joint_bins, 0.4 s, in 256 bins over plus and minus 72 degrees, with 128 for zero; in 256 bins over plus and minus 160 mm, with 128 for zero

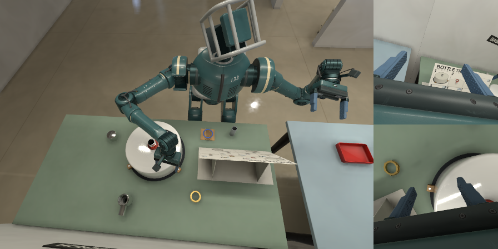R joints 96 48 -88 100 -99 93 62, 516 -245 932, 23 -12 -97, -20 -98 8, 82. L joints 1 57 71 137 -89 89 22, 324 402 1159, 95 -19 -24, -15 -97 16, 110. Torso joints 299. Base. Camera 723 -113 1736, -48 -6 -87, -6 100 -3

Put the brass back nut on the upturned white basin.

120 101 127 91 134 122 91 189 128 128 128 128 128 128 128 255 128 128 128 128
